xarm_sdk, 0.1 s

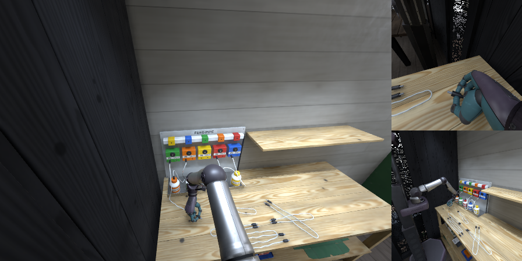R 485 64 70, -26 -43 -86, -73 67 -11, 1, tips 17 35 106, 19 57 108, 6 45 63, -10 43 56, -22 42 51. Base. Camera 34 142 929, 87 -11 -47, -13 -99 0
arm.set_servo_cartesian([484.6, 64.2, 70.0, -172.7, -29.3, -136.0])
arm.set_gripper_position(11)
arm.move_thumb(16.9, 34.7, 106.1)
arm.move_index(18.6, 56.8, 108.0)
arm.move_middle(6.4, 45.0, 62.7)
arm.move_ring(-10.0, 43.1, 55.7)
arm.move_little(-21.8, 42.1, 50.6)
base.move(0.0, 0.0, 0.0)

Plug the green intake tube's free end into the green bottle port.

arm.set_servo_cartesian([493.0, 65.7, 90.1, -162.5, -23.0, -144.0])
arm.set_gripper_position(0)
arm.move_thumb(20.4, 55.3, 92.9)
arm.move_index(23.1, 36.7, 93.3)
arm.move_middle(6.4, 45.0, 62.6)
arm.move_ring(-10.2, 43.4, 55.5)
arm.move_little(-21.1, 41.2, 51.4)
base.move(0.0, -0.1, 0.0)
